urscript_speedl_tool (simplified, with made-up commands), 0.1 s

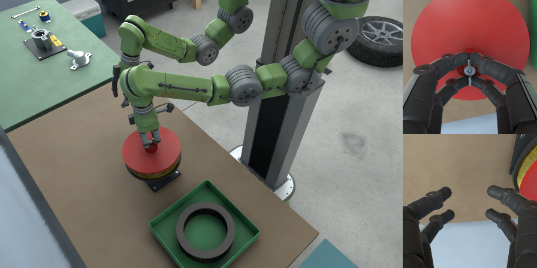R -272 780 806, -26 95 -18, 57 0 -82, 46, tips 18 -31 146, 18 31 147, -18 31 147, -18 -31 146. L -166 805 634, 0 100 0, 36 0 -93, 0, tips 18 6 146, 18 -8 146, -18 -6 146, -18 7 146. Base. Camera 983, 0 77 63, 100 0 0

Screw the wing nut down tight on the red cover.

right: speedl(in_tool([0.000, 0.000, 0.000, 0.00, 0.00, 0.00]), a=5)
right: rq_move(162)
right: set_thumb([0.000, 0.000, 0.000])
right: set_index([0.000, 0.000, 0.000])
right: set_middle([0.000, 0.000, 0.000])
right: set_ring([0.000, 0.000, 0.000])
left: speedl(in_tool([0.000, 0.000, 0.000, 0.01, 0.04, 1.87]), a=5)
left: rq_move(255)
left: set_thumb([0.000, 0.000, 0.000])
left: set_index([0.000, 0.000, 0.000])
left: set_middle([0.000, 0.000, 0.000])
left: set_ring([0.000, 0.000, 0.000])
set_base([0.000, 0.000, 0.00])
